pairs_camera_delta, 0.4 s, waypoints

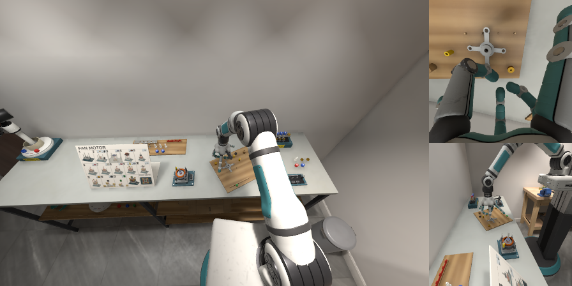R 50 97 1038, 0 65 76, -89 -35 29, 21, tips 0 -19 133, 112 -36 129, 11 15 132, -11 15 132, -113 -37 129. Base. Camera 1808, 0 -65 -76

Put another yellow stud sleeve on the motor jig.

position x=+129 y=+0 z=+52 rotation rx=+0.3 ry=+4.0 rz=+4.4 grip=-1 thumb thumb_x=+0 thumb_y=+0 thumb_z=+0 index index_x=+0 index_y=+0 index_z=+0 middle middle_x=-1 middle_y=+0 middle_z=+0 ring ring_x=+0 ring_y=+0 ring_z=+0 little little_x=+0 little_y=+0 little_z=+0 | base forward=+0 left=+0 turn_left=+0.0
